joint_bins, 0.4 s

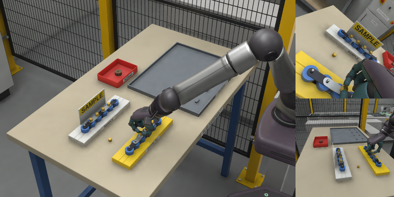R joints -60 38 -25 94 -26 27 68, 529 322 51, 0 0 -100, 100 -8 0, 3, tips 18 34 106, 18 58 108, 7 45 64, -10 42 58, -21 41 52. Torso joints 644. Camera -27 1287 1125, 37 -68 -63, -88 -48 0

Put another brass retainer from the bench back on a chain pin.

128 129 128 128 128 126 129 0 127 127 128 128 128 128 128 128 128 128 128 128 128 128 128 128
